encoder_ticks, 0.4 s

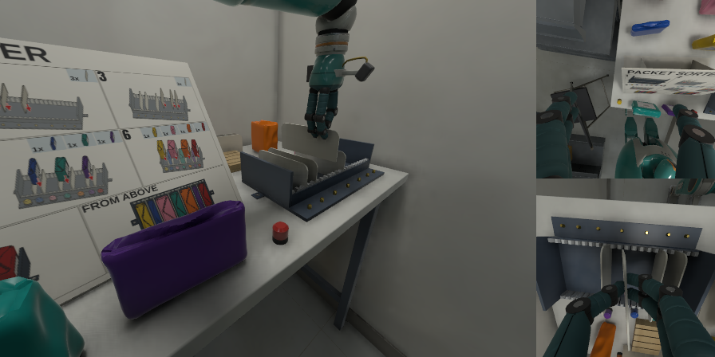R joints 110 -1 100 118 92 92 -6, 384 -453 133, 4 -10 -99, -4 99 -10, 0, tips 0 -7 144, 12 7 146, -12 6 146. L joints 121 58 -65 79 -72 112 -36, 507 169 357, 0 0 -100, 0 -100 0, 126, tips 0 75 145, 12 -74 147, -12 -74 147. Torso joints 447. Base. Head -45 24. Camera 171 -65 203, 65 -64 -41, -71 -71 0
3301,2036,3184,3388,3098,3091,1976,0,0,-7,144,12,7,146,-12,6,146,3423,2705,1306,2948,1227,3328,1638,126,0,75,145,12,-74,147,-12,-74,147,447,0,0,2048,1537,2322

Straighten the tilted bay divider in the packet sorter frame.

3295,2093,3190,3275,3016,3148,2105,1,0,19,127,12,-15,134,-12,-17,133,3422,2706,1306,2949,1227,3328,1637,126,0,75,145,12,-74,147,-12,-74,147,447,0,0,2048,1538,2322
